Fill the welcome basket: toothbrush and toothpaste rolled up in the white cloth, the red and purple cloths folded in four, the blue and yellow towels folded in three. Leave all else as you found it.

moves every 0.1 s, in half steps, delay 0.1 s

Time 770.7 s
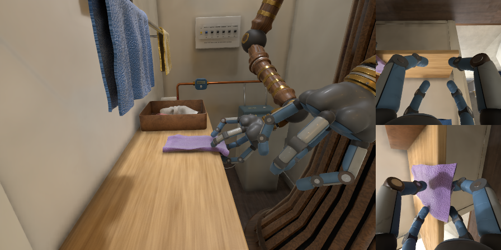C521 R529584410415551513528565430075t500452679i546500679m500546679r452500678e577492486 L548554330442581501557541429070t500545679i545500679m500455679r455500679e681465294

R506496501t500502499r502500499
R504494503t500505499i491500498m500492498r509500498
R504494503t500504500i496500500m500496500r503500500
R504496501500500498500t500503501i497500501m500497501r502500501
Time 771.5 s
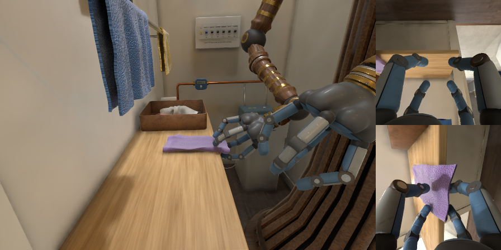C521 R530583410415552514529565430057t500461679i538500679m500538679r460500679e576491487 L548554330442581501557541429070t500545679i545500679m500455679r455500679e681465294

R506496501498500498500t500506500i494500500m500494500r505500500
R504496501t500505500r505500500
R504496501t500505500i494500500m500495500r505500500
R505496503t500504500r505500500
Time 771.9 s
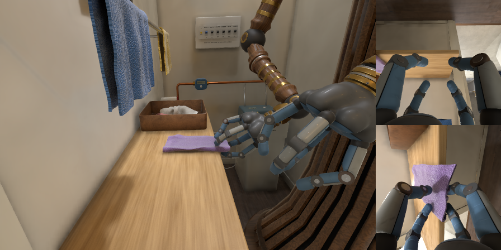C521 R531582410416553513529564429044t500468679i532500679m500532679r466500679e576491488 L548554330442581501557541429070t500545679i545500679m500455679r455500679e681465294

Rt500505500i495500500m500495500r505500500
R504498501t500504500r505500500
R504496501500500498500t500502499i496500499m500497499r503500499
R504496501t500506497i490500496m500491496r509500496
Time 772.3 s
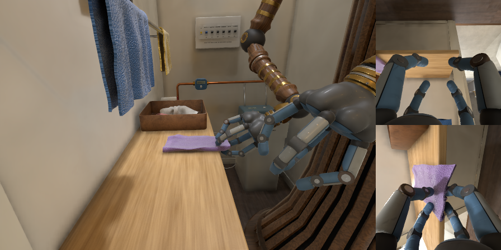C521 R531582410417553513530564430034t500473678i526500679m500527679r472500678e576491488 L548554330442581501557541429070t500545679i545500679m500455679r455500679e681465294

R504498501t500505500i495500500m500494500r505500500
R506498501t500503501i497500501m500497501
Rt500502501i498500501m500498501r502500501
R504498503t500504500i497500500m500496500r505500500
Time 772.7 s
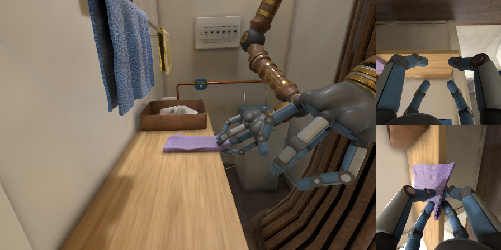C521 R532582410417553513530564430026t500478679i521500679m500523679r475500679e576491488 L548554330442581501557541429070t500545679i545500679m500455679r455500679e681465294

R504498503500500498500t500504500i495500500m500494500r508500500
R506498501t500504500i495500500m500494500r505500500
R506500501500500498500t500505500i495500500m499493499r507500499
R505502503t500505500i494500500m499492499r508501499
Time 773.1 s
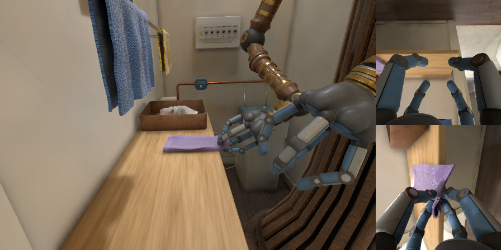C521 R533582410417555513531564430016t500483679i518500680m501518680r480499680e576491489 L548554330442581501557541429070t500545679i545500679m500455679r455500679e681465294

R504500503498500498500t500505500i493500499m499492499
Rt500507499i492499498m499491498r509501498
Rt500508499i495499498m499494497r503501498
Rt500505497i491499496m499490495r507501496
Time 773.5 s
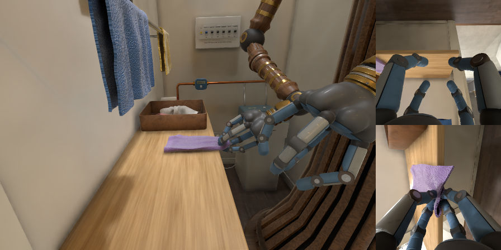C521 R533582410418556513532563429013t500485681i517501682m501517682r484498681e576490489 L548554330442581501557541429070t500545679i545500679m500455679r455500679e681465294

Rt500510494i483499492m499482491r515502493
Rt500514491i477498487m499475487r521502489
Rt500516491i475499486m498474485r522502488
hold
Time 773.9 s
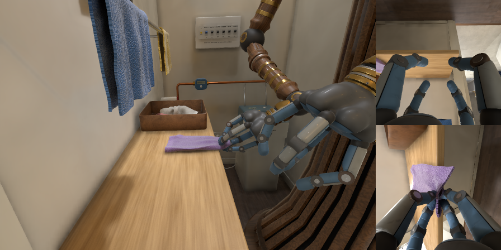C521 R533582410418556513532563429010t500486680i516501681m502515682r488497679e576490489 L548554330442581501557541429070t500545679i545500679m500455679r455500679e681465294

Rm498475485
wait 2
R504494503500500498500
R504488501501500496500
R500478500499500494500
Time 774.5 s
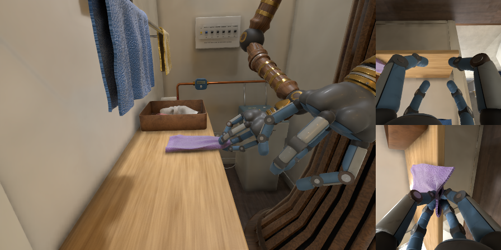C521 R533581410419557513533563430010t500486680i516501681m502515682r488497679e575490490 L548554330442581501557541429070t500545679i545500679m500455679r455500679e681465294

R500472500500500492500
R500466498500498490500
R502462498498498489500
R502454498496498487500
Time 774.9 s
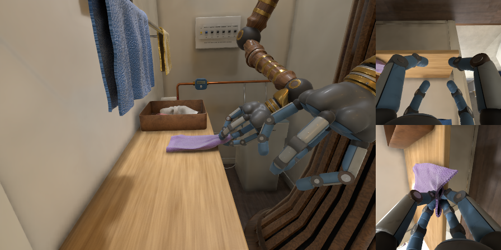C521 R533574409423563512538560430010t500486680i516501681m502515682r488497679e571487494 L548554330442581501557541429070t500545679i545500679m500455679r455500679e681465294

R505446495497498483500e488486528
R509438494498498479500e490486529
R512430492496498479500e488484528
R514428493496498479500e489484524
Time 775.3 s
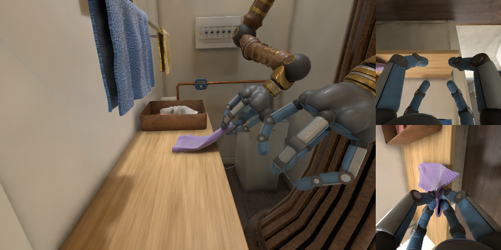C521 R535560407434575509548551429010t500486680i516501681m502515682r489497679e568483501 L548554330442581501557541429070t500545679i545500679m500455679r455500679e681465294

R514430493496498479500e492488521
R513436495497498483500e495492515
R513440496497498485500e498494512
R515440497497498485500e500496510
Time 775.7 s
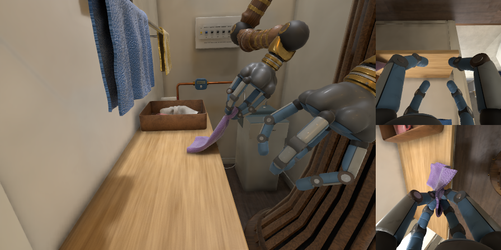C521 R538546405445584505556541429010t500486680i516501681m502516682r489497678e567481505 L548554330442581501557541429070t500545679i545500679m500455679r455500679e681465294

R515438497496498487500
R515440497498498487500
R515444499498500487500
R513450498498500489500
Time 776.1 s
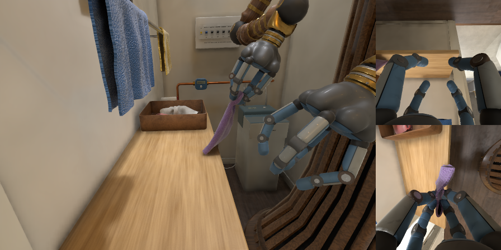C521 R542533404454589503561534429010t500487680i516501682m502516682r489497678e567481506 L548554330442581501557541429070t500545679i545500679m500455679r455500679e681465294

R511458498498500489500
R510468500498500489500e511508496
R506480501498500489500
R504496501500500492500
